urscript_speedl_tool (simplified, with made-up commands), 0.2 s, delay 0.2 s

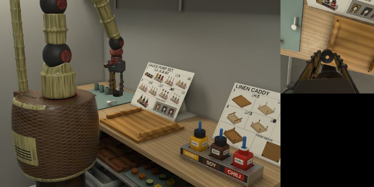R -132 501 1784, -1 100 1, 80 1 -59, 46. Base. Camera 664, 0 28 96, 100 0 0

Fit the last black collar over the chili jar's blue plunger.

speedl(in_tool([-0.066, 0.230, -0.042, 0.02, 0.03, -0.12]), a=5)
rq_move(180)
set_base([0.000, 0.000, 0.00])
